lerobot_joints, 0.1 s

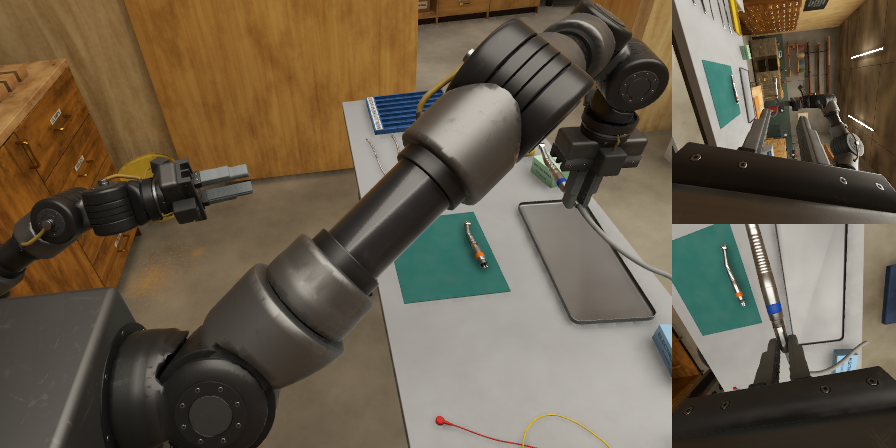R joints -33 130 -17 55 -57 61 -99, 394 -764 1042, 4 6 -100, -1 -100 -6, 13. L joints 61 2 -61 103 -25 -18 -43, 478 -240 1090, 17 -99 0, -32 -5 95, 36. Torso joints 661. Camera -182 -376 1542, 76 -1 -65, -8 -99 -8
{"right_j1.pos": -32.8, "right_j2.pos": 129.7, "right_j3.pos": -16.7, "right_j4.pos": 54.8, "right_j5.pos": -57.1, "right_j6.pos": 61.3, "right_j7.pos": -98.8, "right_grip.pos": 11, "left_j1.pos": 61.0, "left_j2.pos": 2.1, "left_j3.pos": -61.2, "left_j4.pos": 102.7, "left_j5.pos": -25.1, "left_j6.pos": -17.8, "left_j7.pos": -42.8, "left_grip.pos": 32, "t1.pos": 661.1}

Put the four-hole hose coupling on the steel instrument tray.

{"right_j1.pos": -43.6, "right_j2.pos": 128.3, "right_j3.pos": -19.0, "right_j4.pos": 43.1, "right_j5.pos": -50.5, "right_j6.pos": 67.1, "right_j7.pos": -98.2, "right_grip.pos": 0, "left_j1.pos": 61.0, "left_j2.pos": 2.1, "left_j3.pos": -61.1, "left_j4.pos": 102.8, "left_j5.pos": -25.1, "left_j6.pos": -17.8, "left_j7.pos": -42.8, "left_grip.pos": 32, "t1.pos": 661.0}
